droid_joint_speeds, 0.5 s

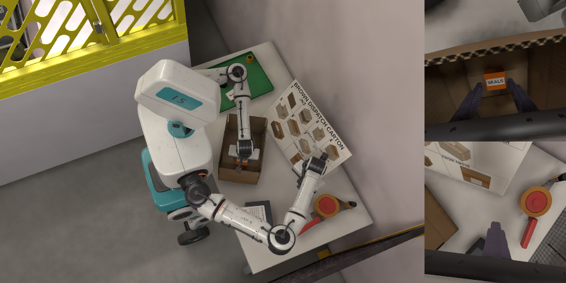R joints 97 52 -100 97 -86 85 24, 481 -279 168, 0 0 -100, 34 -94 0, 0. L joints 86 -5 -106 101 81 -85 -12, 313 -50 68, 9 15 -99, -87 49 -1, 62. Torso joints 382. Base. Camera 3 -551 1664, 12 37 -92, 94 -33 -1

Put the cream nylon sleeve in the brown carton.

[-0.01, 0.00, 0.01, 0.00, -0.01, 0.00, 0.00, 1.00, 0.37, 0.08, 0.45, 0.11, 0.44, -0.33, -0.03, 0.52, 0.002, 0.000, 0.000, 0.000]
